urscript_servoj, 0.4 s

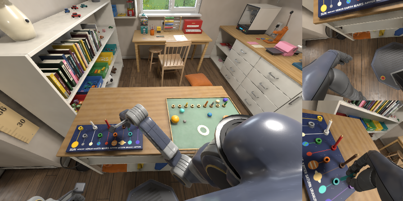R joints -13 13 -10 108 -4 -85 12, 457 -59 154, -2 1 -100, 98 20 -2, 3, tips 15 36 125, 24 52 126, 7 56 125, -10 41 61, -21 40 55. L joints 10 -25 0 140 0 -110 0, 187 214 136, -52 -9 -85, -84 -14 53, 96, tips 15 12 123, 21 -106 124, 4 -106 125, -13 -107 122, -28 -104 102. Torso joints 650. Base. Head -26 48. Camera 102 -35 729, 60 -30 -74, -45 -90 0
servoj([-0.2345, 0.2241, -0.1747, 1.8869, -0.0769, -1.4912, 0.2068]) # right
rq_move(247) # right
set_thumb([0.015, 0.036, 0.125]) # right
set_index([0.024, 0.052, 0.126]) # right
set_middle([0.007, 0.056, 0.125]) # right
set_ring([-0.010, 0.041, 0.061]) # right
set_little([-0.021, 0.040, 0.055]) # right
servoj([0.1764, -0.4381, 0.0047, 2.4445, 0.0053, -1.9175, -0.0062]) # left
rq_move(0) # left
set_thumb([0.015, 0.012, 0.123]) # left
set_index([0.021, -0.106, 0.124]) # left
set_middle([0.004, -0.106, 0.125]) # left
set_ring([-0.013, -0.107, 0.122]) # left
set_little([-0.028, -0.104, 0.102]) # left
set_torso([0.650])
set_base([0.000, 0.000, 0.0000])
set_head([-0.4615, 0.8374])

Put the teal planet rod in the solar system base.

servoj([-0.2398, 0.1749, -0.1846, 1.8425, -0.1106, -1.4031, 0.2173]) # right
rq_move(255) # right
set_thumb([0.016, 0.041, 0.123]) # right
set_index([0.023, 0.049, 0.125]) # right
set_middle([0.006, 0.053, 0.124]) # right
set_head([-0.4600, 0.8365])
